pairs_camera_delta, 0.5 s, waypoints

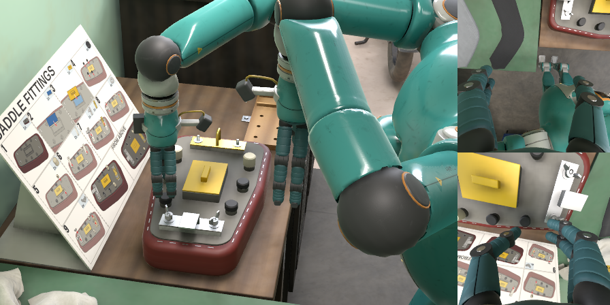R -112 48 1325, 0 83 55, 8 55 -83, 41, tips 0 -30 146, 12 29 147, -12 27 146. L 92 17 1090, -1 83 56, 18 -55 82, 126, tips 0 75 145, 12 -74 147, -12 -74 147. Base. Camera 912, 1 -83 -56

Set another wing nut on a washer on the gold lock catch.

R: position x=-7 y=-91 z=+112 rotation rx=-0.2 ry=+4.7 rz=+3.3 grip=+1 thumb thumb_x=+0 thumb_y=+0 thumb_z=+0 index index_x=+0 index_y=+0 index_z=-1 middle middle_x=+0 middle_y=+1 middle_z=+0 | L: position x=+0 y=+0 z=+1 rotation rx=-0.1 ry=+0.0 rz=+0.0 | base forward=+0 left=+0 turn_left=+0.0
